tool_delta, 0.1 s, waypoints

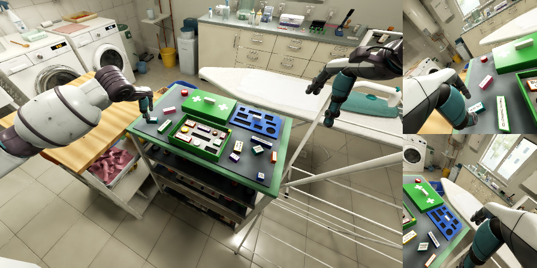R 348 298 367, 0 100 0, 14 0 99, 119, tips 21 -14 152, 30 130 154, 6 130 155. L -239 493 544, 1 100 1, 0 1 -100, 24, tips 21 -27 153, 22 -89 155, 9 -54 93. Camera 575, 0 77 64, 100 0 0

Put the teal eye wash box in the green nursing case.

R500500500500500500500 L481494511499498497501t500500500i500500500m500499499
